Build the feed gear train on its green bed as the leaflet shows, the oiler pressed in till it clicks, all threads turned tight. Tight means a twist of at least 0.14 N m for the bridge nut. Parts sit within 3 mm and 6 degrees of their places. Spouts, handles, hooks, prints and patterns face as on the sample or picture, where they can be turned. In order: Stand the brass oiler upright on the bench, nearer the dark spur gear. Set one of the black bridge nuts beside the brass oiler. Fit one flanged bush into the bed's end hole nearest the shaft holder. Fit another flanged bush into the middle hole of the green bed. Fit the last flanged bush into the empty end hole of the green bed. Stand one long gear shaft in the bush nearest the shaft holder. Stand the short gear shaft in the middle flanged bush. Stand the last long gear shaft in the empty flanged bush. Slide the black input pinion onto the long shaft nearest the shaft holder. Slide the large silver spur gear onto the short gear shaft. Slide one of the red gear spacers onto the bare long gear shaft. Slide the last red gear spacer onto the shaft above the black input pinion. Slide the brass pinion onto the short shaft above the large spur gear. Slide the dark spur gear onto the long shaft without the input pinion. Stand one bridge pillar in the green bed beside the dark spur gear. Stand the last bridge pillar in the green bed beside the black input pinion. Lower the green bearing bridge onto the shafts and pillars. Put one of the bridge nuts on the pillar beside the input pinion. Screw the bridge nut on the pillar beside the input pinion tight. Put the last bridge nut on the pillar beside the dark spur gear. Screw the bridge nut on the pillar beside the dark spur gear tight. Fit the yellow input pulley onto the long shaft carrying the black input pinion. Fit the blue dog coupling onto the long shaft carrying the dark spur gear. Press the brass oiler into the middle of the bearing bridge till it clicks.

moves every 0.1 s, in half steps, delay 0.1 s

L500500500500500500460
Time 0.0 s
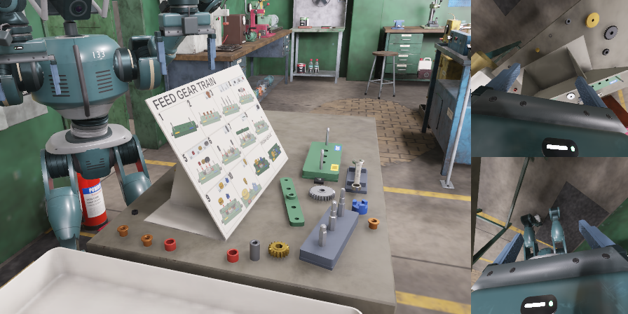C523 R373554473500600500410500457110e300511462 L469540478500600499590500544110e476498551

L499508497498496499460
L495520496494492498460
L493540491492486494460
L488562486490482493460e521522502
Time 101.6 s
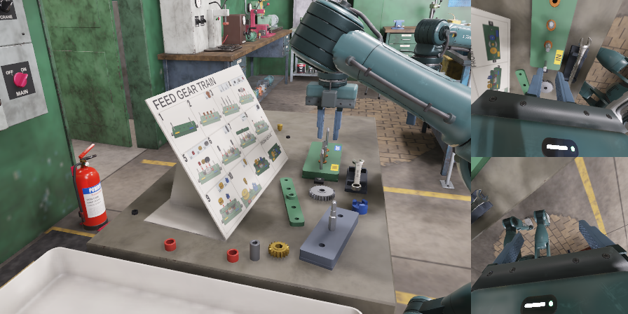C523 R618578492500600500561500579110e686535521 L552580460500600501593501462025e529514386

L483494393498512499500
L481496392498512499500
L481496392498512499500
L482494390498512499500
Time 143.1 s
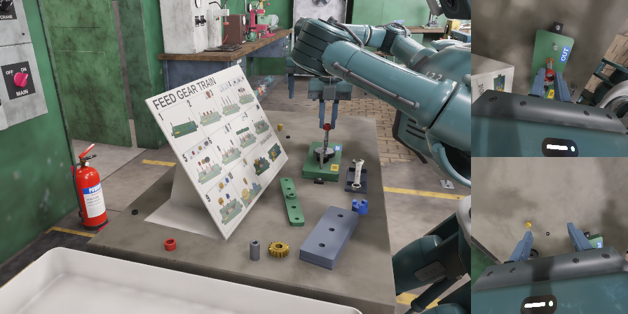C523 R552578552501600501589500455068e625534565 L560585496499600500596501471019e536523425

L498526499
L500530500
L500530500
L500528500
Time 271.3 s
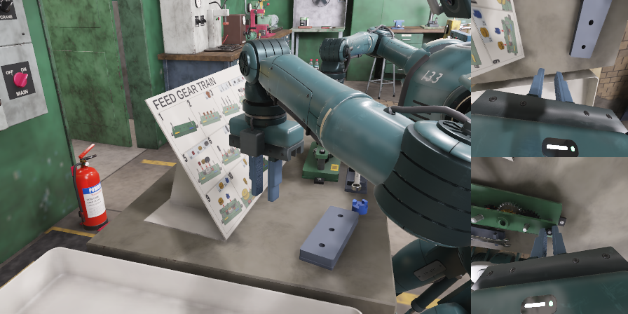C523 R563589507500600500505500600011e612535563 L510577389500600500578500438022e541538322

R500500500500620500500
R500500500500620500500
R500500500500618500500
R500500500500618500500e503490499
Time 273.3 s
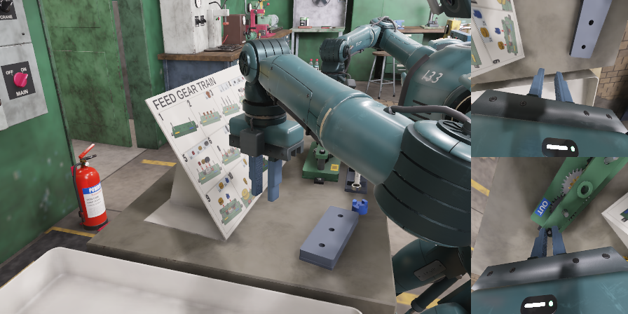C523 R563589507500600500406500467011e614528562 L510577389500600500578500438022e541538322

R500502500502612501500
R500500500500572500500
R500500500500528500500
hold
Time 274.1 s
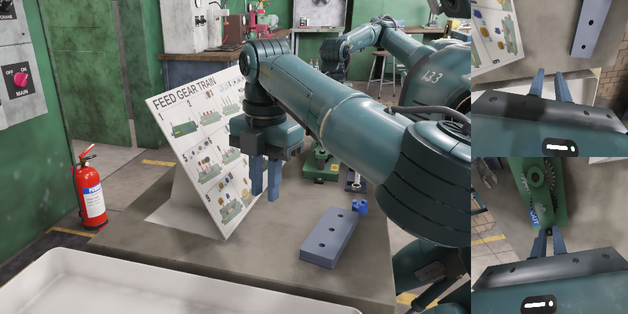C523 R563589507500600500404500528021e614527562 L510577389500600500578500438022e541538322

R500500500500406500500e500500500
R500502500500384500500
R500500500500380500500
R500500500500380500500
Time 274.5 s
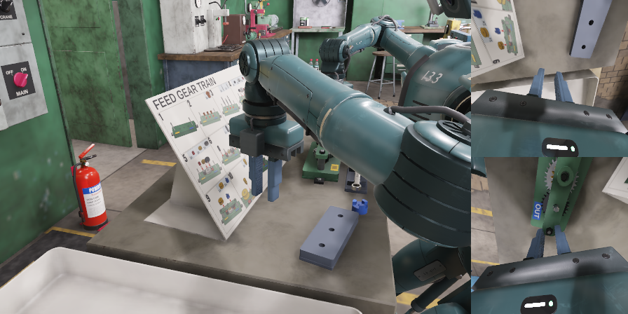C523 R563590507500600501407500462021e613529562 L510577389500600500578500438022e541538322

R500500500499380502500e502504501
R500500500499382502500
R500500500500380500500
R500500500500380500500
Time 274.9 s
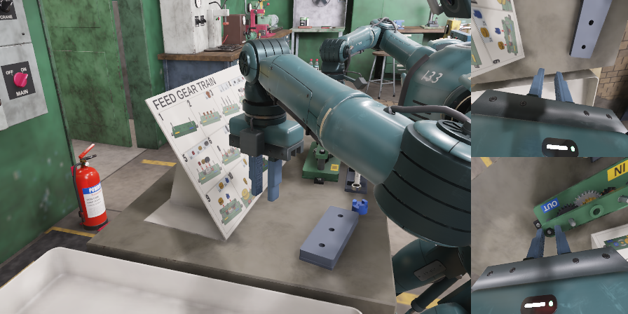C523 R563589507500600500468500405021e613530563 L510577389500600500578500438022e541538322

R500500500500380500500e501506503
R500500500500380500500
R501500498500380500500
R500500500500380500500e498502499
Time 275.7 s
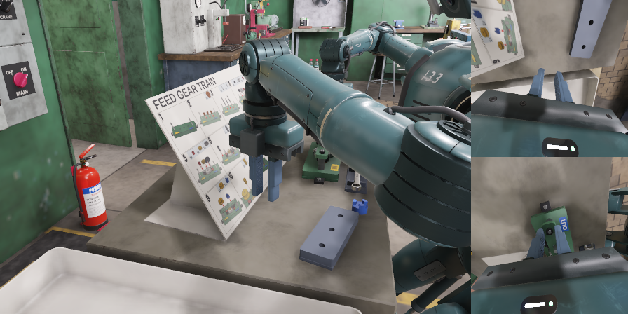C523 R563589507500600500599500484021e613533563 L510577389500600500578500438022e541538322

R500500500500380500500
R500500500500380500500
R500500500500380500500e501504503
R500500500500380500500
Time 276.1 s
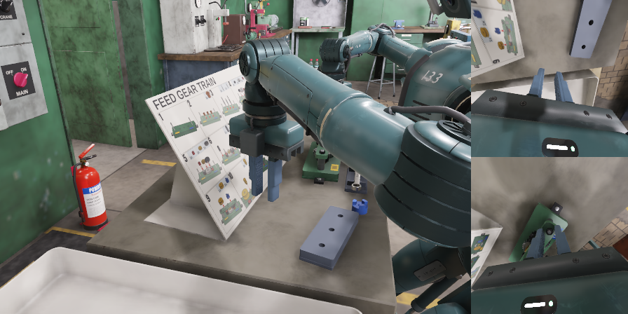C523 R563590507500600500576499565021e613534563 L510577389500600500578500438022e541538322

R500500500500380500500
R500500500500380500500e500504500
R499500502500388500500
R500500500500428500500
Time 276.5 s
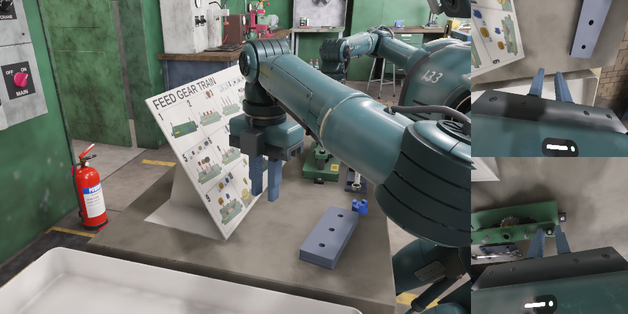C523 R563589507500600500500500600021e613535563 L510577389500600500578500438022e541538322

R500500500500472500500
R500500500
hold
R500500500500502500478
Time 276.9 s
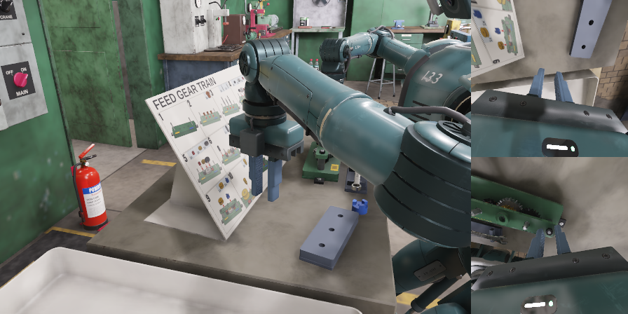C523 R563589507500600500478500598021e612536564 L510577389500600500578500438022e541538322

R500500500500504500500
R500500500500514500500
R500500500500554500500
R500500500500596500500e501490498
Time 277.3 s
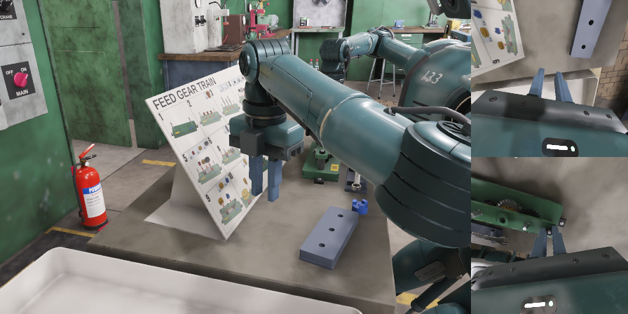C523 R563589507500600500487500599011e612536564 L510577389500600500578500438022e541538322

R500500500500616500500
R500500500500618500500
R500500500500620500500
R500500500500620500500e501492498
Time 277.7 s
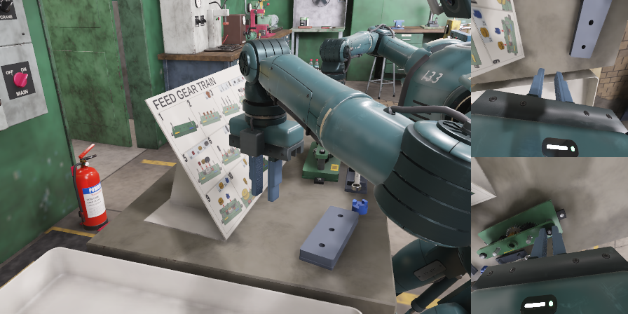C523 R563589507500600501564500577011e613534563 L510577389500600500578500438022e541538322

R500500500500620500500
R500500500500620500500
R500500500500620500500e501490498
R500500500500620500500
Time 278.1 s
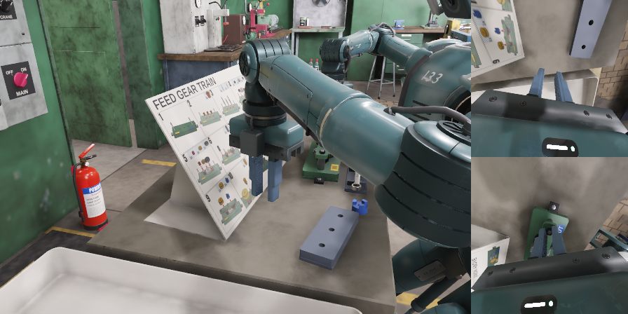C523 R563590507500600501600500501011e613533563 L510577389500600500578500438022e541538322

R500500500500620500500
R500500500500620500500
R500500500499620502500e502492496
R500500500499620502500
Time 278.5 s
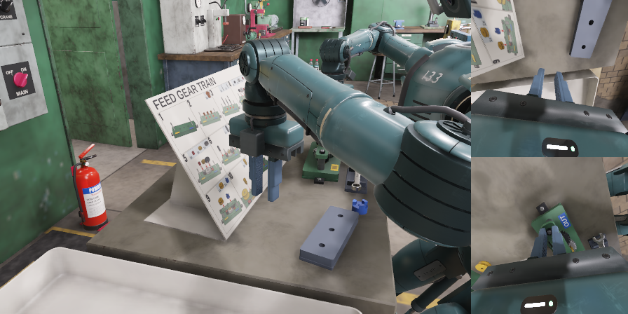C523 R563590507500600501573500432011e613532563 L510577389500600500578500438022e541538322

R500500500500618500500
R500500500500618500500e501492498
R500500500500620500500
R500502500500620500500
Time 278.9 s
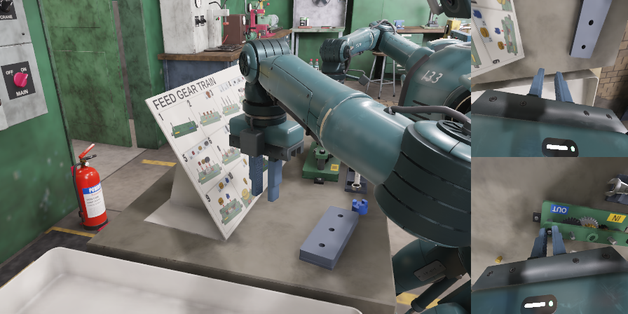C523 R563590507500600501485501401011e613530562 L510577389500600500578500438022e541538322

R500502500500620500500e501490498
R500502500500620500500
R500502500499620502500
R499502502499620502500e503492497
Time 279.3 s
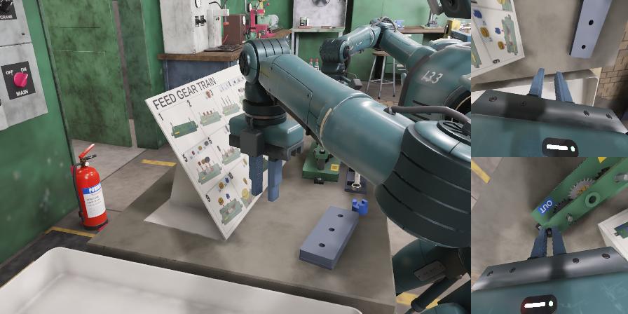C523 R563590507500600501421501438011e613529562 L510577389500600500578500438022e541538322

R499502502500620500500
R500502500500612500500
R500502500500572500500
R500500500500528500500
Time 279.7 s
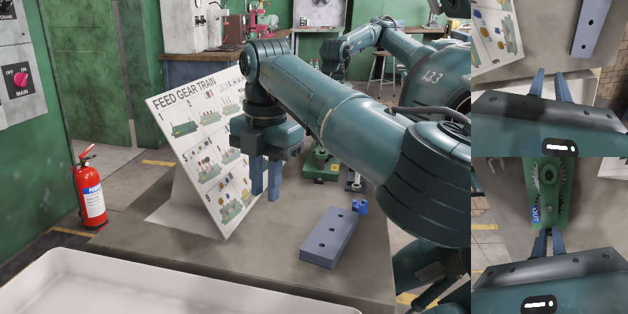C523 R563590507500600501403500525011e614527562 L510577389500600500578500438022e541538322

hold
hold
R500500500500496500510
R500500500500486500500
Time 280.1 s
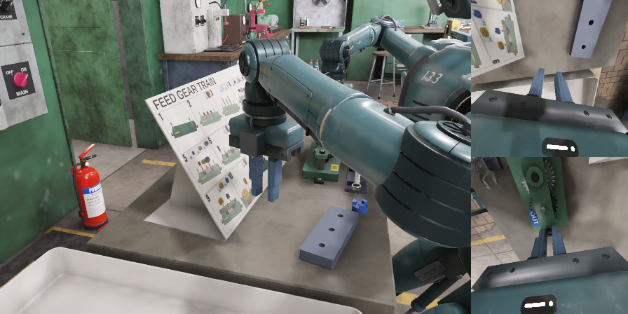C523 R563590507500600501405500530011e614527562 L510577389500600500578500438022e541538322

R500500500500446500500
R500500500500406500500e501504503
R499502502500384500500
R499500502500380500500
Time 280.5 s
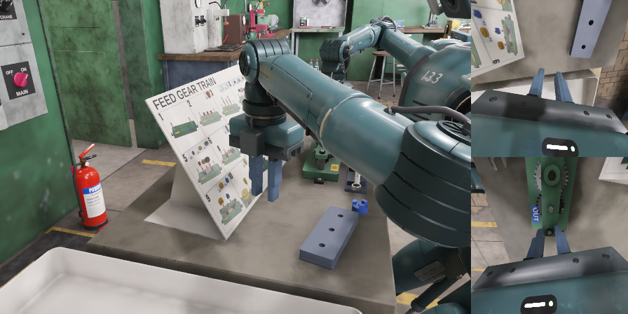C523 R563590507500600501401500484021e614528562 L510577389500600500578500438022e541538322

R500500500500380500500e501504503
R500500500500382500500
R500500500500380500500
R500500500500380500500e501506503
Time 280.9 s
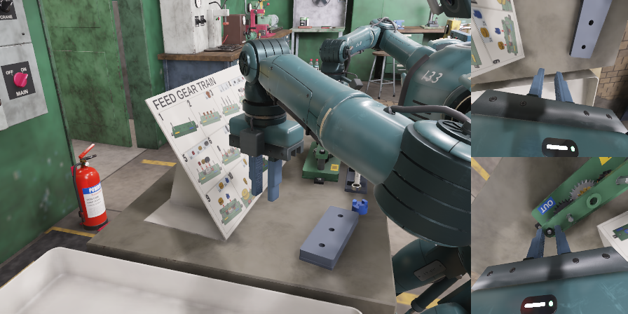C523 R563590507500600501448501414021e613530563 L510577389500600500578500438022e541538322

R500500500499380502500
R501500498499380502500
R500500500500380500500e501504503
R500500500502380501500
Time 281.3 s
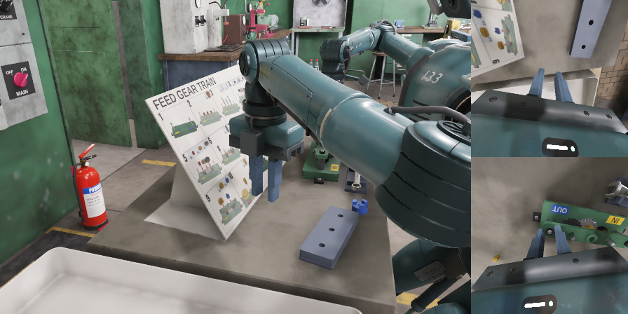C523 R563590507500600500532500405021e613531563 L510577389500600500578500438022e541538322

R500500500502380501500
R500500500500380500500
R500500500500380500500e500504500
R500500500500382500500
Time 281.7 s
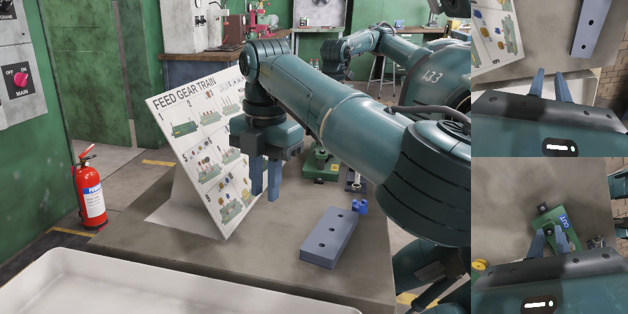C523 R563590507500600500593501463021e613533563 L510577389500600500578500438022e541538322

R500500500500380500500
R500500500500380500500e498502499
R500500500500380500500
R500500500502380501500
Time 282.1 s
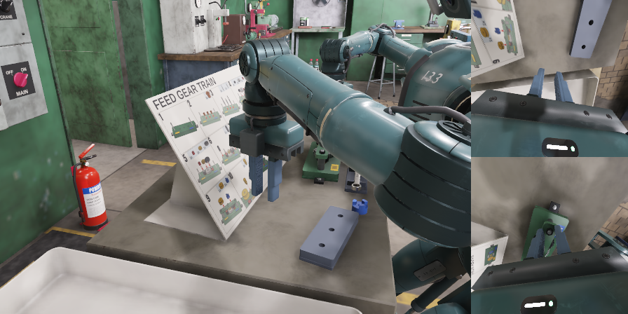C523 R563590507500600500588500547021e613534563 L510577389500600500578500438022e541538322

R499500502502382501500
R500500500500382500500e498502499
R500500500501380498500
R500500500500388500500
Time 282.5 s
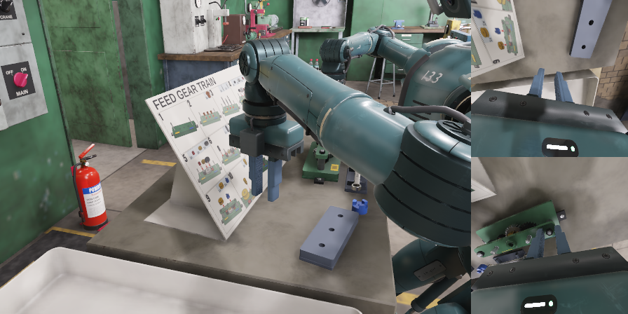C523 R563590507500600500522500598021e613535563 L510577389500600500578500438022e541538322

R500500500500428500500
R500500500500472500500
hold
hold
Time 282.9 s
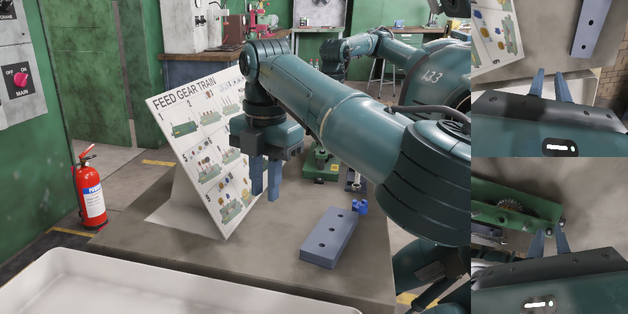C523 R563590507500600500478500598021e612536564 L510577389500600500578500438022e541538322

R502500501500504500478
R502500501500516500500
R500500500500554500500e501492498
R500500500500594500500
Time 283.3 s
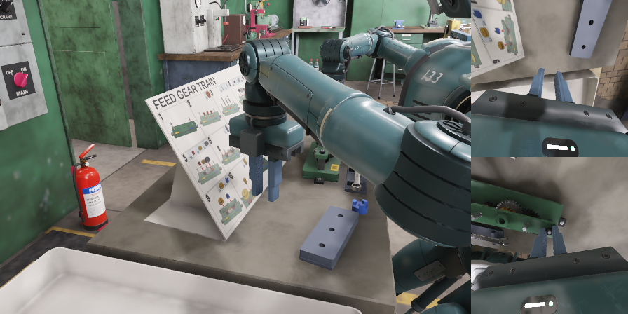C523 R563590507500600500495500600012e613535564 L510577389500600500578500438022e541538322

R500500500500616500500
R499500502500620500500e501492498
R499500502500620500500
R499500502500620500500
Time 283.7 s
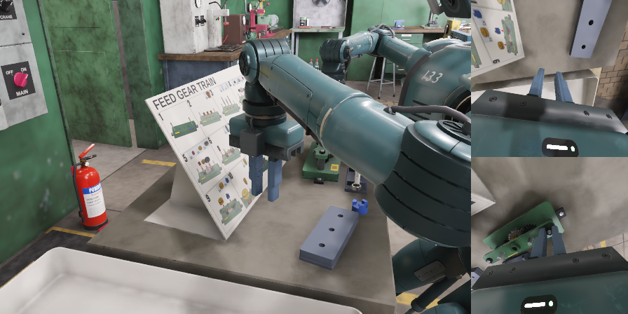C523 R563590507500600500564500577011e613534563 L510577389500600500578500438022e541538322

R499500502500620500500
R499500502500620500500e501492498
R499500502500620500500
R499500502500620500500
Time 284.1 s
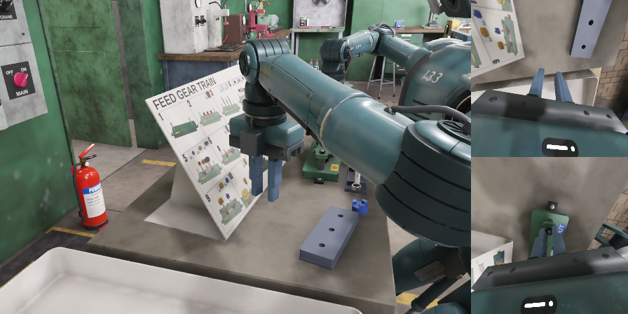C523 R563590507500600501600501490011e613533563 L510577389500600500578500438022e541538322

R499500502498620499500e504494500
R500500500498620499500
R500500500500620500500
R500502500500618500500e501490498
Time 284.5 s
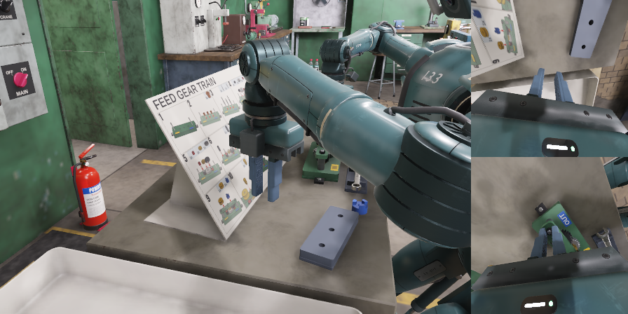C523 R563590507500600501557501418011e613532563 L510577389500600500578500438022e541538322

R500502500500620500500
R500502500500620500500
R500502500500620500500e502492501
R500502500500618500500
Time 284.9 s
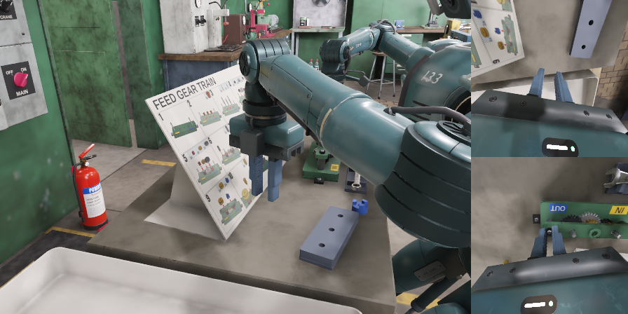C523 R563590507500600501474501403011e613530563 L510577389500600500578500438022e541538322

R500502500500618500500
R500502500499620502500e502492496
R500502500499620502500
R500502500499620502500
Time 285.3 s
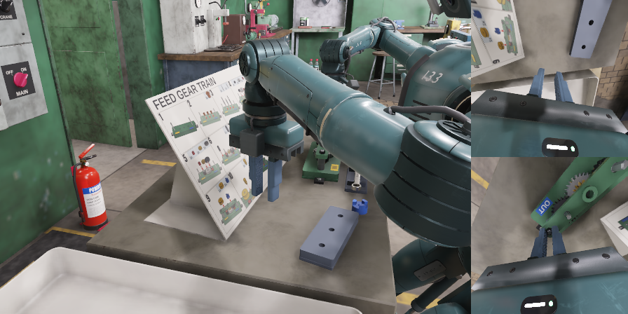C523 R563590507500600501415501447011e613529562 L510577389500600500578500438022e541538322

R500502500499620502500
R500502500499612502500e503490497
R500502500500572500500
R500502500500528500500
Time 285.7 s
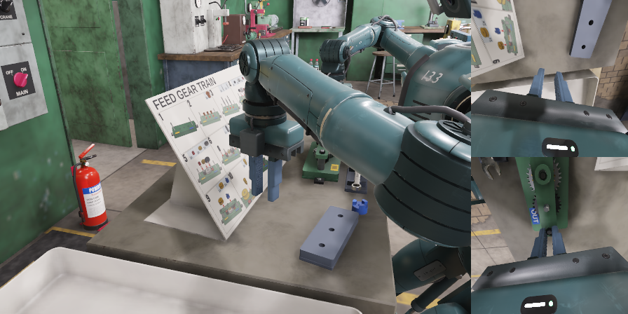C523 R563590507500600501404500528011e614527562 L510577389500600500578500438022e541538322

hold
hold
R500502500500496500510
R500502500500484500500
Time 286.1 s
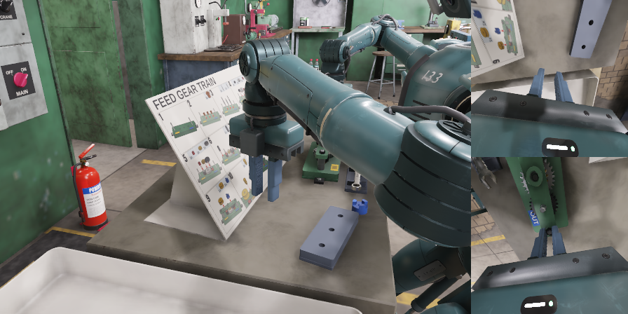C523 R563590507500600501405500530017e614527562 L510577389500600500578500438022e541538322

R500500500500444500500
R500498500499404502500
R500500500499384502500e502506501
R500500500502382501500
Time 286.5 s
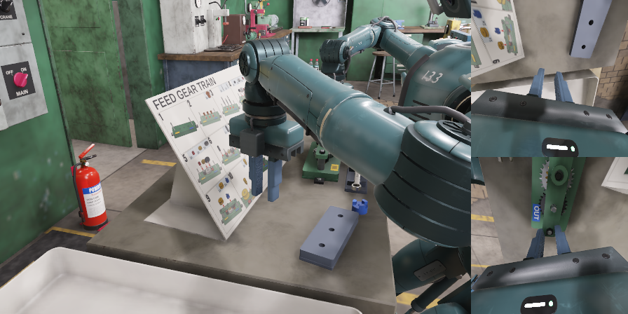C523 R563590507500600500404500473021e614529562 L510577389500600500578500438022e541538322

R500500500502380501500
R500500500500380500500
R500500500500382500500e499506502
R498500499500380500500
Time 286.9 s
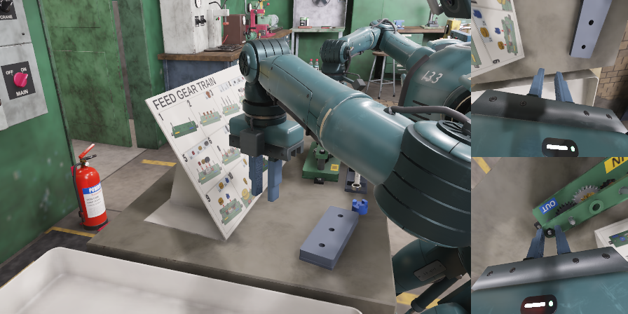C523 R563590507500600500458500409021e613530563 L510577389500600500578500438022e541538322

R500500500500380500500
R500500500500380500500e500504500
R500500500500380500500
R500500500500380500500
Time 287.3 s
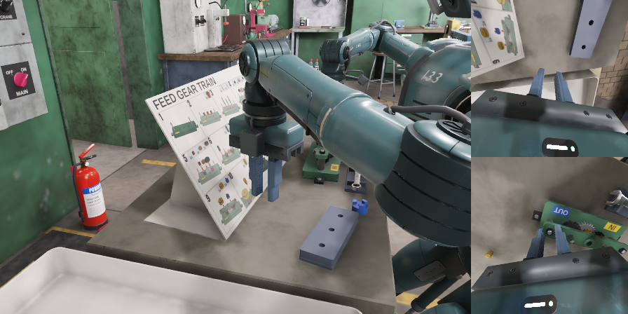C523 R563590507500600500543500410021e613531563 L510577389500600500578500438022e541538322

R500500500500382500500e499506502
R500500500500382500500
R500500500500380500500
R500500500500380500500e503504503
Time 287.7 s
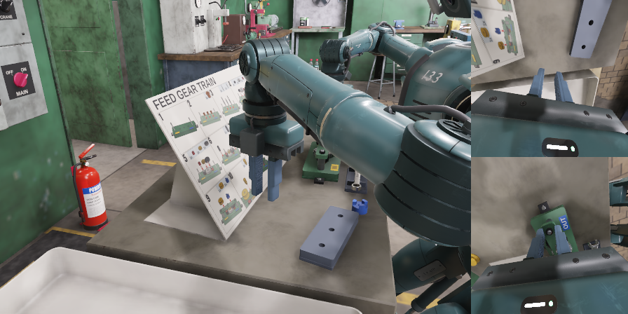C523 R563590507500600500593500463021e613532563 L510577389500600500578500438022e541538322

R499500502500380500500
R500500500500380500500
R500500500500380500500e498502499
R500500500500380500500
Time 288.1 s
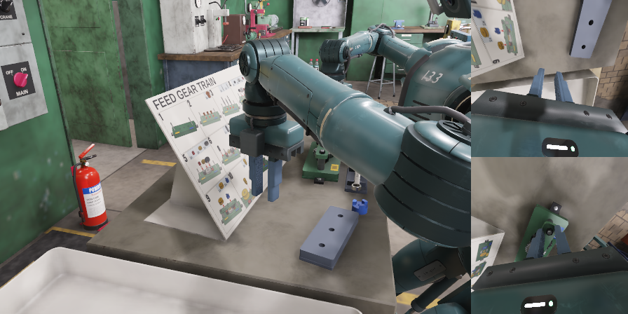C523 R563590507500600500582500557021e613534563 L510577389500600500578500438022e541538322

R500500500500380500500
R500500500500382500500
R500500500500380500500e501504503
R500500500500388500500
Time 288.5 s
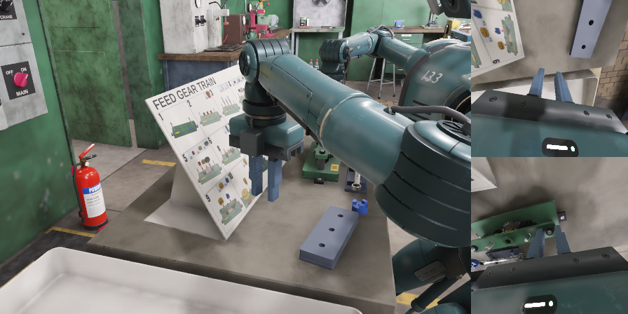C523 R563590507500600500510500599021e612535563 L510577389500600500578500438022e541538322

R500500500500428500500
R500502500500472500500
R500500500
hold
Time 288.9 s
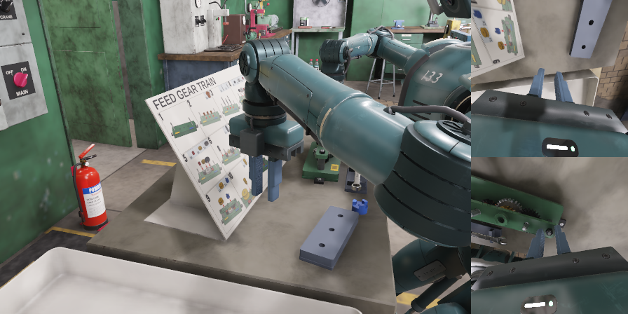C523 R563590507500600500478500598021e612536564 L510577389500600500578500438022e541538322

R500500500500502500478
R500500500500504500500
R500500500500516500500
R500500500500554500500
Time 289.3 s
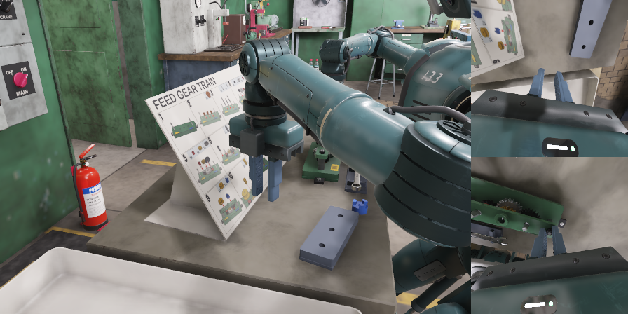C523 R563590507500600500483500599011e612536564 L510577389500600500578500438022e541538322

R500500500500594500500e503490499
R500500500500614500500
R500500500500618500500
R500500500500620500500
